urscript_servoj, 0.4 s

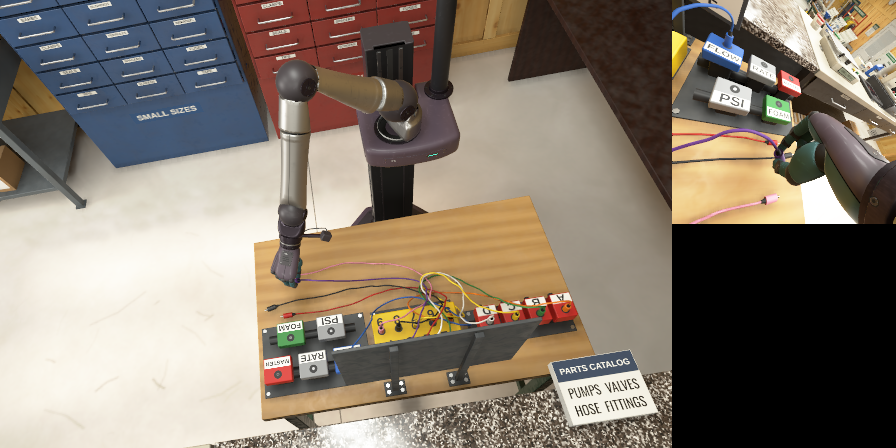R joints 68 51 19 105 -35 -7 1, 424 -373 132, -1 -2 -100, 91 -42 0, 4, tips 15 32 124, 17 57 126, 7 45 63, -10 43 56, -22 41 51. Torso joints 855. Base. Camera 1012 -174 1408, -51 -4 -86, 12 99 -12
servoj([1.1885, 0.8835, 0.3400, 1.8276, -0.6145, -0.1252, 0.0164])
rq_move(244)
set_thumb([0.015, 0.032, 0.124])
set_index([0.017, 0.057, 0.126])
set_middle([0.007, 0.045, 0.063])
set_ring([-0.010, 0.043, 0.056])
set_little([-0.022, 0.041, 0.051])
set_torso([0.855])
set_base([0.000, 0.000, 0.0000])

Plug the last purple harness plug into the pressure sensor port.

servoj([1.4618, 1.1155, 0.7702, 1.7384, -0.5182, -0.0397, 0.2031])
rq_move(255)
set_thumb([0.017, 0.045, 0.120])
set_index([0.019, 0.043, 0.121])
set_base([0.000, 0.000, -0.0001])
